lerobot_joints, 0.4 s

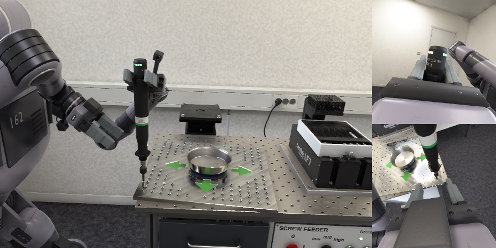R joints 128 -3 -101 119 -104 93 -52, 372 14 171, 78 -10 -62, -13 -99 0, 60. L joints 51 3 -21 92 116 -57 132, 450 -32 354, -12 -91 41, -99 13 -1, 41. Torso joints 264. Camera 580 -783 526, -1 93 -36, 100 2 3
{"right_j1.pos": 127.7, "right_j2.pos": -3.1, "right_j3.pos": -100.9, "right_j4.pos": 118.6, "right_j5.pos": -103.6, "right_j6.pos": 92.8, "right_j7.pos": -52.2, "right_grip.pos": 64, "left_j1.pos": 50.8, "left_j2.pos": 2.5, "left_j3.pos": -20.5, "left_j4.pos": 91.9, "left_j5.pos": 116.3, "left_j6.pos": -56.6, "left_j7.pos": 131.9, "left_grip.pos": 43, "t1.pos": 263.7}

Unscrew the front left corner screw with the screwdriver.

{"right_j1.pos": 127.7, "right_j2.pos": -3.1, "right_j3.pos": -100.9, "right_j4.pos": 118.6, "right_j5.pos": -103.6, "right_j6.pos": 92.8, "right_j7.pos": -52.3, "right_grip.pos": 64, "left_j1.pos": 50.4, "left_j2.pos": 2.3, "left_j3.pos": -20.6, "left_j4.pos": 92.0, "left_j5.pos": 116.3, "left_j6.pos": -56.1, "left_j7.pos": 132.4, "left_grip.pos": 34, "t1.pos": 263.5}
